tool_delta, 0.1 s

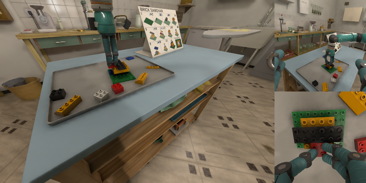R -103 125 358, -3 100 3, 41 4 -91, 7, tips 0 -13 146, 12 11 147, -12 11 147. L -319 -156 -21, 29 7 95, 96 -4 -29, 126, tips 0 75 145, 12 -74 147, -12 -74 147. Base. Head -46 38. Camera 980, 0 61 79, 100 0 0

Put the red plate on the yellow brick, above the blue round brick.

R501500511500500500493t500523489i500484493m500482492 L500500500
